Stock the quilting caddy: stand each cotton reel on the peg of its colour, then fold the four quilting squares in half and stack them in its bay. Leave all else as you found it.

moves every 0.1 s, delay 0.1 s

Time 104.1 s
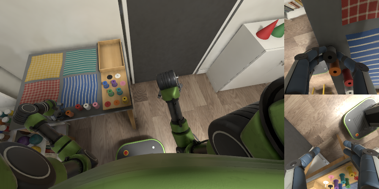C564 R529669341500600500467500405060t500461645i512538646m488538646e552655255 L370694312500600500516500599023t500519645i512479647m488479647e435655244

hold
hold
L501492499
L501483499
L501470499
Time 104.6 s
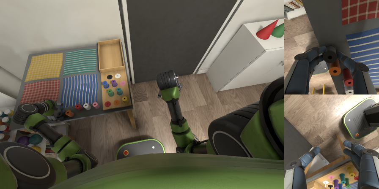C564 R529669341500600500467500405060t500461645i512538646m488538646e552655255 L370693312500600500516500599023t500519645i512479647m488479646e435655244

L502460501
L508454507500501499500
L516455516500502499500
L527467529500504499500
L537481539500505500500
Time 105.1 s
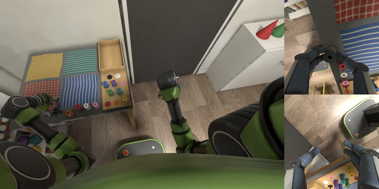C564 R529669341500600500467500405060t500461645i512538646m488538646e552655255 L374676317500600500518500598023t500519645i512479647m488479646e431654248

L543492545500506500500
L546497548500506500500
L547499548500506500500
L546499549501506500500
L546499548501506500500t500485495i500516495m500513496
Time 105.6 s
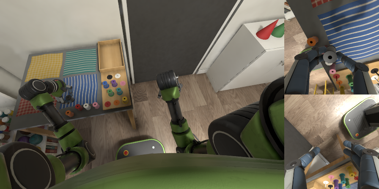C564 R529669341500600500467500405060t500461645i512538646m488538646e552655255 L389674334500600499525501597023t500519645i512479647m488479646e431653252

L546500548501506499500t500483494i500517494m500514495
L546499548501506499500t500481492i500519493m500516494
L547499549500506499500
L546499549500506500500m500515495
L546499549501506500500
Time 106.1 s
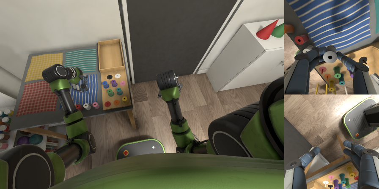C564 R529669341500600500467500405060t500461645i512538646m488538646e552655255 L408674354500600499533500594022t500519645i512480647m488480646e432651262

L546499548501506500500
L546499548501506500500
L547499548501506500500
L546499547501506500500
L541502543501506500500
